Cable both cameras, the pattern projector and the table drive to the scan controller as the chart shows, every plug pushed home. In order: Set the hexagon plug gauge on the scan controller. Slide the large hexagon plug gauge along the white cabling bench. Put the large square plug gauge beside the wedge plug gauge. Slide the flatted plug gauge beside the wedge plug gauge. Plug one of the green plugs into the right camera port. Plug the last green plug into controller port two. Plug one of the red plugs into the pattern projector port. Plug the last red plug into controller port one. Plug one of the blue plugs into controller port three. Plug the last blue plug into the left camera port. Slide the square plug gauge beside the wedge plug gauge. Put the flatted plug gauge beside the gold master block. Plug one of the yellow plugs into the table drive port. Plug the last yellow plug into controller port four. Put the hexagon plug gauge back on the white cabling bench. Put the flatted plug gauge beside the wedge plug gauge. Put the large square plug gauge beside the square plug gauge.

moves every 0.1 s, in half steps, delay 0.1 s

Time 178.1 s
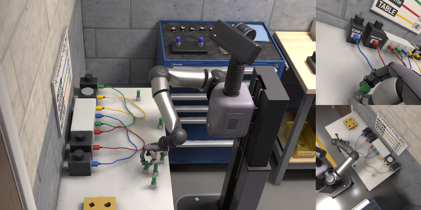C540 R498810527480594471418500557010t513526604i520548605m505549606r492537547e509745595

Rt500497500i500504500m500503500
Rt500496500i500505500m500504500
Rt500493500i500509500m500510500r500498503
Ri500508500r500498505
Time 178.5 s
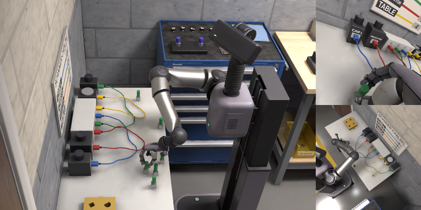C540 R498810527480594471418500557016t513523604i520552605m505552606r492537547e509745595

Rt500497500r500498506
Rr500499505
Rr500499504
hold
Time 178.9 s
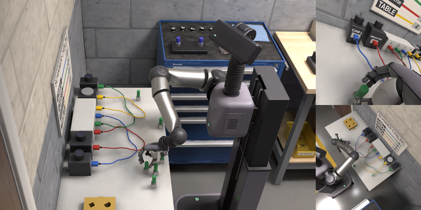C540 R498809527480594471418500557029t513518604i520559605m505561606r492534553e509745595

R500496500r500500501
R500482500m500499499
R502466500
R507452493500502500500
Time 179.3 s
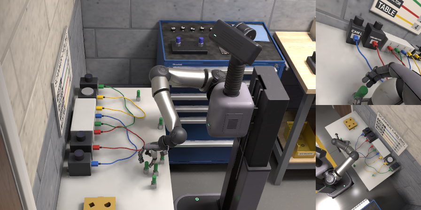C540 R498808527480594471418500557029t513518604i520559605m505560605r492534555e509745595

R512446484500504500500
R523450466500510500500
R534460448500514500500e529472437
R542476435500518500500e536480417
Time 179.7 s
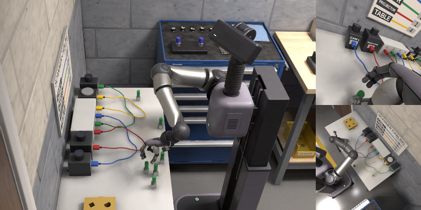C540 R500799524479594472420500561029t513518604i520559605m505560605r492534555e511741593

R544488432500518500500
R540504443500514500500
R530512459500508500500
R517510477
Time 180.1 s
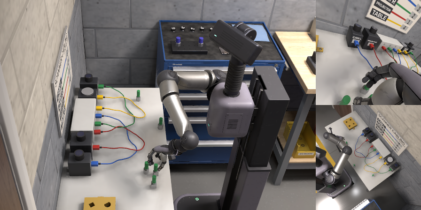C540 R507797513476594475427500568029t513518604i520559605m505560605r492534555e517739579

hold
R502500498
hold
hold
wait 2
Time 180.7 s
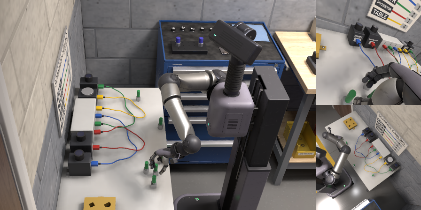C540 R509799511476594475427500569029t513518604i520559605m505560605r492534555e518740575

R500500502
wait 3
R493522493
R488546486
R488560486e497544480
R492556489e492550489
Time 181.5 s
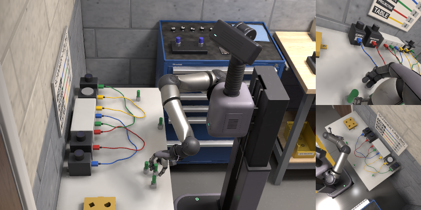C540 R507802510476594475427500569029t513518604i520559605m505560605r492534555e518742574

R497536496e493540493
hold
hold
Rt500504500i500497500m500497500
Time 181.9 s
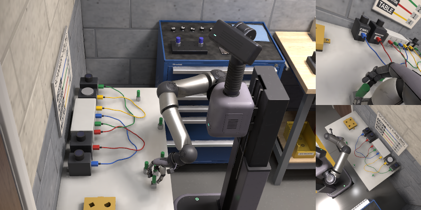C540 R506810508476594475427500569029t513518604i520559605m505560605r492534555e517749573

Rt500505500i500496500m500496500
hold
Rt500504500i500496500m500496500
Rt500504500i500496500m500496500
Rm500496500
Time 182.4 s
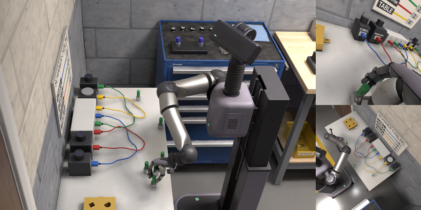C540 R506810508476594475427500569020t513523604i520555605m505556605r492534555e517749573

R500500500t500504500i500496500m500496500
Rt500504500i500496500m500496500
Rt500504500i500496500m500496500
Rt500501500i500501500m501500500
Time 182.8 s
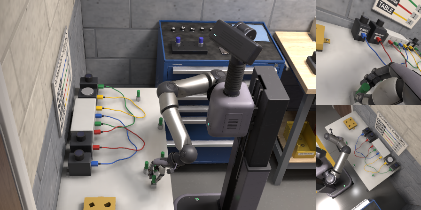C540 R506810508476594475427500569012t513526605i520551605m505551605r492534555e517749573

Rt500507498i499499499m500498499
Rt501512496i499496499m500496498r500500498
R500496500t501514495i499494498m499494497
R500476500r500500497
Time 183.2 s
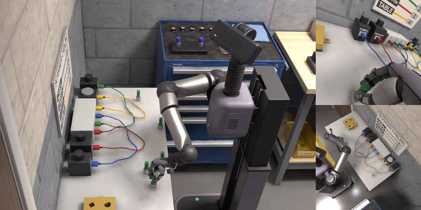C540 R506810508476594475427500569010t513528604i520551605m505551605r492534555e517749573

R500448500t501513496i499493498m500492497
R500414502r500500498
R502394502r500500498e516430512
R501388506e527410514
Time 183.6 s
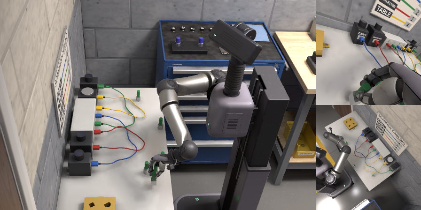C540 R506802508476594475427500569009t513529604i520550605m505550605r492534552e517745574

R502398512r500500498e531406519
R500428526e523422531
R499462545r500500498e507448541
R493500570
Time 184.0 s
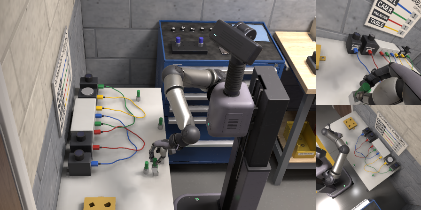C540 R506784510476594474427500569009t513529604i520549605m506550605r492534550e522730578

R490528591
R490548603r500501499
R491560609
R491566609
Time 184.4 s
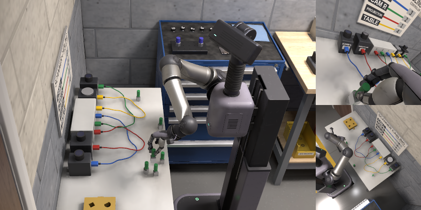C540 R504787525476594474427500569009t513529604i520549605m506550605r492534548e518726590

R492570606
R493572598r500501499
R493570586
R495560561
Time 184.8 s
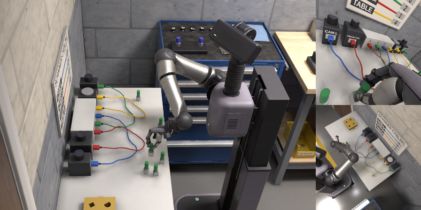C540 R503798542476594474427500568009t513529604i520549605m506550605r492535548e514729605

R498546539
R501528516
hold
hold
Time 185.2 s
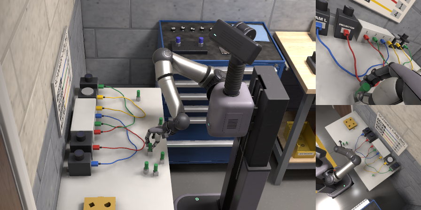C540 R502809553476594474427500569009t513529604i520549605m506550605r492536547e512732610

hold
Rt501510497i499496499m499494498
Rt500503499i500499499m500498499
Rt500499500i500501500m500501500
Rt500498500i500502500m500502500
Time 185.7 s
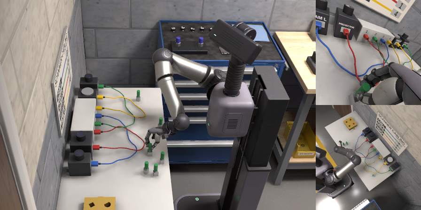C540 R502810553476594475427500569010t513528604i520550605m506551605r492536547e512732609

Rt500497500i500503500m500503500
Rt500496500i500504500m500504500
Rt500492500i500508500m500508500r500499504
hold
Rr500499504
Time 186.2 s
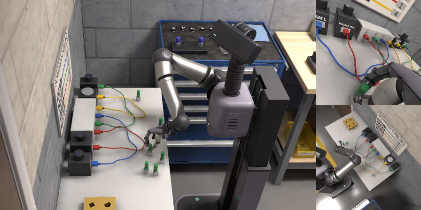C540 R502810553476594475427500569020t513523605i521555605m506556605r492535547e512732609

Rr500499505
hold
hold
Rr500500502
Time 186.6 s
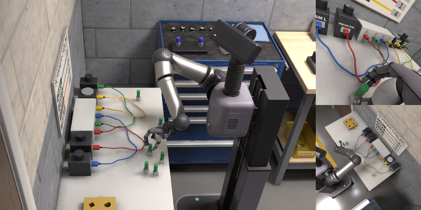C540 R502810553476594475427500569029t513518605i521560605m506560605r492534554e512732609

R500498500
R500496500
R500482500
R502464500t500496500i499504500m500504500
R502440498t500495500i499506500m500505500e514476522
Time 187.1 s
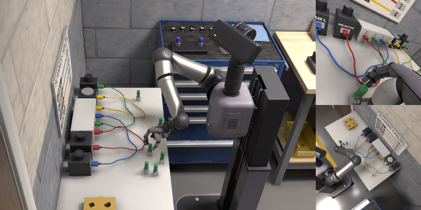C540 R502808553476594474427500569029t513518605i520560605m506560605r492534556e512731610

R504422497500502500500
R495406493498506502500i500503500
R486396488498512502500
R471398480497518505500
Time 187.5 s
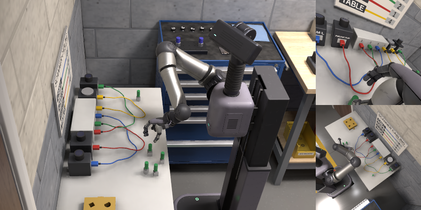C540 R501794553475593474429500570039t513514605i520565605m506565606r492534556e515726614

R458408476497520505500
R454428477499518504500
R458448480498512502500
R473470486
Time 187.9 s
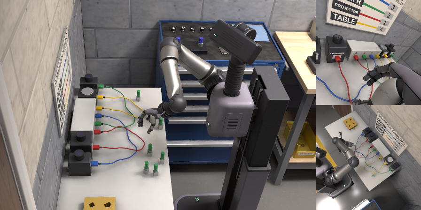C540 R494778549470592476437500578039t513513605i520566605m506565606r492534556e519720613

hold
hold
hold
R500500500
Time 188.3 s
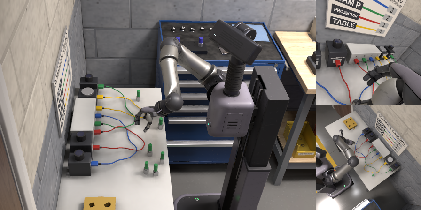C540 R491775548469592476439500579039t513513605i520566605m506565606r492534556e520719612

hold
hold
hold
hold
